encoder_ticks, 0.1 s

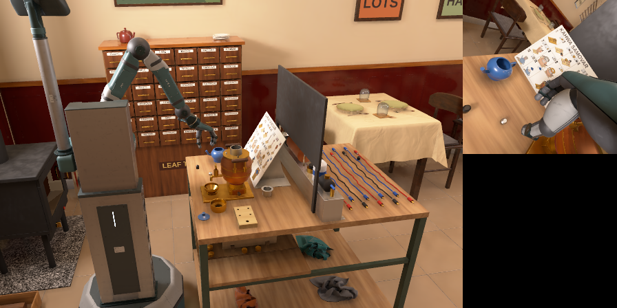R joints 78 25 131 -16 -7, 171 -460 184, -7 -6 -100, 31 -95 3, 51, tips 15 8 124, 21 74 126, 4 74 125. Torso joints 703. Base. Camera -1606 -315 974, 89 -14 -43, -16 -99 -1
2932,2332,3543,1871,1964,51,15,8,124,21,74,126,4,74,125,703,0,0,2048

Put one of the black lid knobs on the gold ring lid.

2870,2393,3553,1809,1953,38,15,20,124,21,70,126,4,71,125,703,0,0,2048
